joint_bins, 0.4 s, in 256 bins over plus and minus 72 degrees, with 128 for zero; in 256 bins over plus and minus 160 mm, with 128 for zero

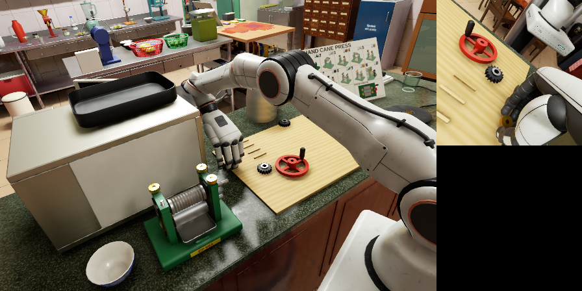R joints 14 67 46 -47 131 133, 639 -162 34, 0 0 -100, -97 25 0, 22, tips 22 43 177, 30 87 179, 6 86 178, -18 86 173, -39 89 155. Torso joints 507. Base. Camera 124 412 626, 58 -59 -56, -75 -66 -9

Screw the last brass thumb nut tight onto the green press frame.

128 128 128 128 128 128 11 128 132 127 128 127 127 128 127 128 128 124 128 128 124 128 128 128 128 128
